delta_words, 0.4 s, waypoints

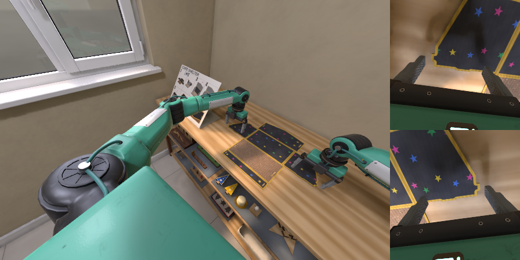R 497 535 287, -4 100 4, 60 6 -80, 110. L 247 536 617, 4 100 -5, 61 -7 -79, 110. Base. Camera 1342, 0 68 74, 100 0 0

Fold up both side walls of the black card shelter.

R left 2 down 11 away 3 L right 2 down 12 near 2 B500500500
